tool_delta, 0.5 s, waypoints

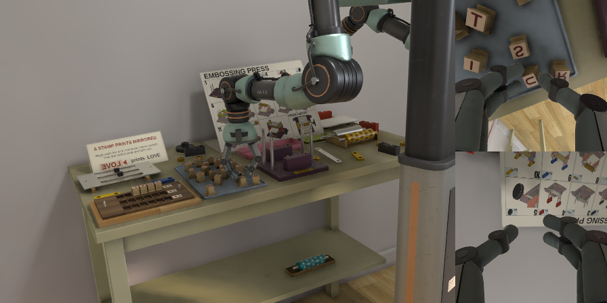R 301 181 1640, -52 58 63, -78 -1 -63, 29, tips 0 -24 146, 12 22 147, -12 22 147. L 9 438 1193, 0 100 0, 100 0 -9, 18, tips 0 18 145, 12 -17 146, -12 -18 147. Base. Camera 479, -2 30 95, 100 7 0

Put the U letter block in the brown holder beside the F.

R500500500500500500501t500500500i500500500m500500500 L501500507501500500491t500495500i500504500m500506499
